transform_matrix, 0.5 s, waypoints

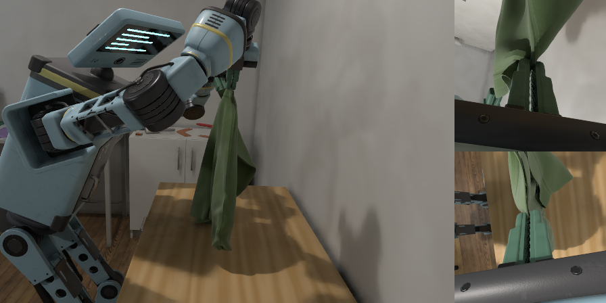R 491 -162 1302, -2 54 -84, 100 4 -1, 3. L 481 -15 1263, 28 -73 -62, 93 36 0, 4. Base. Camera 407 -1129 1370, 8 96 -26, 100 -7 6
right matrix: -0.026 0.999 -0.024 0.491 0.839 0.035 0.543 -0.162 0.543 -0.006 -0.840 1.302; gripper: 0.003
left matrix: -0.227 0.932 0.284 0.481 0.575 0.364 -0.733 -0.015 -0.786 -0.003 -0.618 1.263; gripper: 0.004
base: 0.000 0.000 0.000

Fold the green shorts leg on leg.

right matrix: -0.010 1.000 -0.003 0.486 0.949 0.010 0.316 -0.127 0.316 0.001 -0.949 1.341; gripper: 0.005
left matrix: -0.167 0.955 0.247 0.480 0.528 0.298 -0.795 -0.015 -0.833 -0.003 -0.554 1.242; gripper: 0.005
